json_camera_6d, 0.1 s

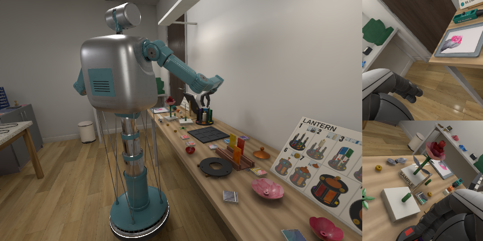R 193 -121 1325, 3 95 31, -60 -23 76, 30, tips 15 24 125, 21 69 125, 3 70 126. L -553 -236 1601, 2 95 31, -15 31 -94, 96, tips 15 12 123, 21 -106 124, 4 -106 125. Base. Camera 499, -3 -95 -31
{"right": {"position": [0.193, -0.121, 1.325], "rotation": [-0.797, 0.209, -0.566, -0.603, -0.233, 0.763], "gripper": 0.030, "thumb": [0.015, 0.024, 0.125], "index": [0.021, 0.069, 0.125], "middle": [0.003, 0.070, 0.126]}, "left": {"position": [-0.553, -0.236, 1.601], "rotation": [0.988, 0.024, -0.154, -0.154, 0.306, -0.939], "gripper": 0.096, "thumb": [0.015, 0.012, 0.123], "index": [0.021, -0.106, 0.124], "middle": [0.004, -0.106, 0.125]}, "base": [0.000, 0.000, 0.000]}

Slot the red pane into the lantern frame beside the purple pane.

{"right": {"position": [0.194, -0.121, 1.326], "rotation": [-0.797, 0.209, -0.567, -0.604, -0.232, 0.763], "gripper": 0.030, "thumb": [0.015, 0.024, 0.125], "index": [0.021, 0.069, 0.125], "middle": [0.004, 0.070, 0.126]}, "left": {"position": [-0.553, -0.236, 1.602], "rotation": [0.988, 0.023, -0.155, -0.155, 0.306, -0.939], "gripper": 0.096, "thumb": [0.015, 0.012, 0.123], "index": [0.021, -0.106, 0.124], "middle": [0.004, -0.106, 0.125]}, "base": [-0.007, 0.003, -0.021]}
